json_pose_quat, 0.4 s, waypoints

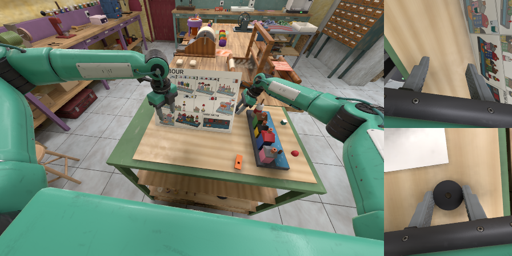R 764 -188 24, -1 35 -94, 100 3 0, 44. L 523 174 169, 0 0 -100, 87 -50 1, 57. Base. Camera 133 11 555, 64 9 -76, 14 -99 0
{"right": {"position": [0.764, -0.188, 0.024], "rotation": [0.127, -0.683, -0.708, -0.126], "gripper": 0.044}, "left": {"position": [0.523, 0.174, 0.169], "rotation": [0.003, 0.865, 0.502, 0.001], "gripper": 0.057}, "base": [0.000, 0.000, 0.000]}

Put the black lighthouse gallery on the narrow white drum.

{"right": {"position": [0.756, -0.202, 0.162], "rotation": [0.127, -0.690, -0.701, -0.125], "gripper": 0.034}}
